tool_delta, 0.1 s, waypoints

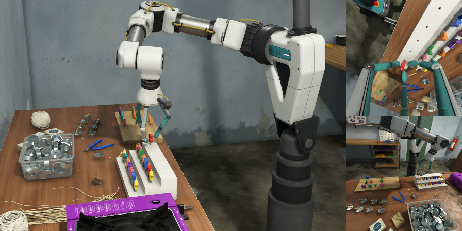R -82 544 1421, -5 95 31, -97 2 -24, 29, tips 0 -22 199, 18 10 199, -18 10 199. Base. Camera 647, 0 31 95, 100 0 0

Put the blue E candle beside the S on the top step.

R491499478500500500501t500499500i501500500m500500500 B500501500
